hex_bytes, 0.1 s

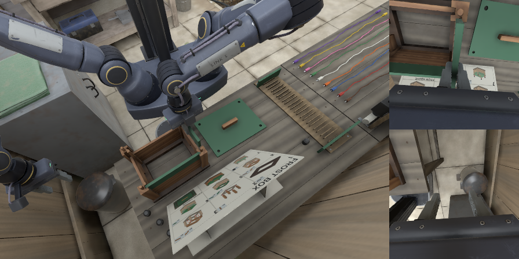R -494 576 122, 0 100 0, -84 0 -54, 56. L -67 557 294, 7 99 -12, 84 0 54, 8. Base. Camera 777, -8 88 46, 100 9 0

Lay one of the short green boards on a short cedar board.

8008008008008008007CD80980A81F800800800FED800800800
